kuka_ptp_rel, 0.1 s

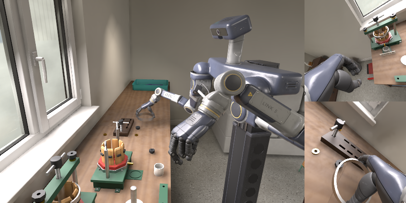R joints 99 48 -50 59 60 -65 -45, 318 -688 91, 1 -1 -100, 95 -30 1, 96, tips 15 -25 117, 22 117 118, 4 117 120, -12 114 118, -28 109 99. L joints 92 91 -56 114 85 -89 31, 396 379 404, 0 0 -100, -98 -17 0, 16, tips 15 -31 125, 24 -63 125, 6 -63 125, -10 -41 66, -21 -39 60. Torso joints 609. Base. Camera 591 855 735, -20 -93 -31, -98 21 1

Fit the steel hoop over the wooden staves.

R: PTP_REL {A1 -1.65, A2 -2.53, A3 3.24, A4 5.49, A5 -4.13, A6 -3.43, A7 3.18}
R: SET_thumb({thumb_x 1.8, thumb_y -1.2, thumb_z -0.1})
R: SET_index({index_x -0.2, index_y -1.0, index_z -0.7})
R: SET_ring({ring_x 0.0, ring_y -1.3, ring_z 0.4})
L: PTP_REL {A1 0.02, A2 0.03, A3 0.06, A4 -0.02, A5 0.06, A6 -0.03, A7 -0.02}
L: GRIP(16.6)
